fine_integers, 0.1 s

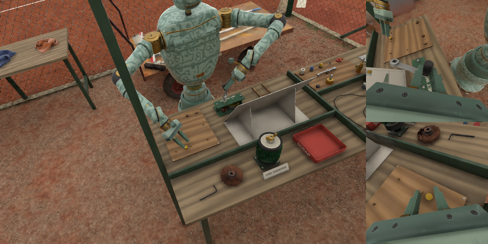R 614 -316 47, 54 40 -74, 60 -80 0, 34. L 426 41 129, -6 -72 -69, -82 43 -38, 21. Base. Camera 1354 -483 1025, -66 16 -73, 39 91 -15
61424,-31569,4727,-25978,-8591,-10074,3365,42606,4121,12926,11573,-22869,9335,2105,0,0,0

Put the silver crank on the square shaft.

61412,-31576,4739,-25981,-8590,-10078,3365,41361,3696,13185,12431,-21004,9791,0,7,16,-1
